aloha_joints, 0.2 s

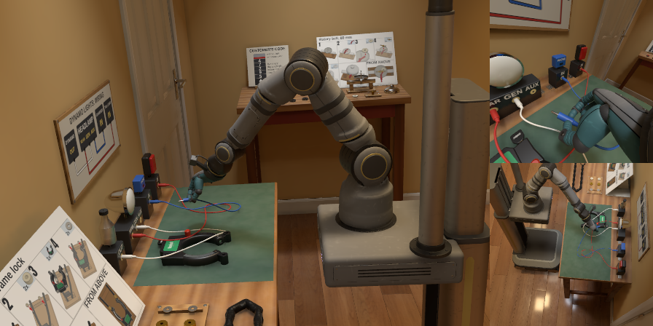R joints -14 24 -32 120 18 -1 54, 528 -134 100, 47 28 -84, 34 -93 -12, 1, tips 15 28 90, 16 46 91, 6 38 53. Torso joints 580. Base. Camera 231 1264 738, 9 -93 -35, -99 -6 -8
[-0.252, 0.418, -0.564, 2.099, 0.310, -0.020, 0.946, 0.02, 0.015, 0.028, 0.090, 0.016, 0.046, 0.091, 0.006, 0.038, 0.053, 0.580, 0.000, 0.000, 0.000]

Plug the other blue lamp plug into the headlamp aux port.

[-0.544, 0.712, -0.878, 1.899, 0.501, 0.167, 1.139, 0.00, 0.016, 0.033, 0.088, 0.017, 0.040, 0.088, 0.006, 0.038, 0.053, 0.580, 0.000, 0.000, 0.000]
